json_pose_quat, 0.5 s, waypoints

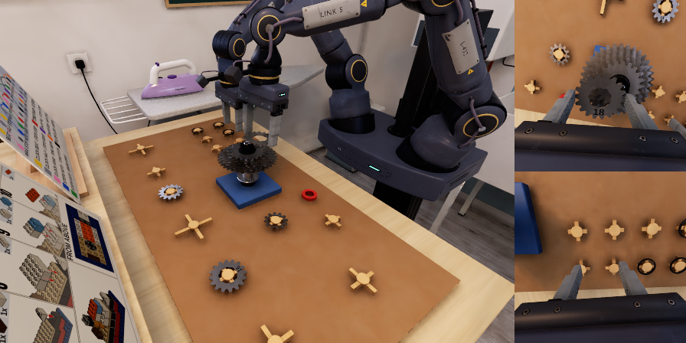R 486 -253 109, 0 -1 -100, 5 -100 1, 56. L 540 -29 181, 8 2 -100, 13 -99 -1, 75. Base. Camera 879 460 482, -46 -68 -56, -83 56 0
{"right": {"position": [0.486, -0.253, 0.109], "rotation": [0.005, 1.000, 0.027, -0.002], "gripper": 0.056}, "left": {"position": [0.540, -0.029, 0.181], "rotation": [0.007, -0.997, -0.063, -0.041], "gripper": 0.075}, "base": [0.000, 0.000, 0.000]}

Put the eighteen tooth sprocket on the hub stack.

{"right": {"position": [0.452, -0.347, 0.061], "rotation": [0.007, 1.000, 0.001, -0.004]}, "left": {"position": [0.553, -0.063, 0.164], "rotation": [0.006, -0.996, -0.072, -0.049], "gripper": 0.066}}
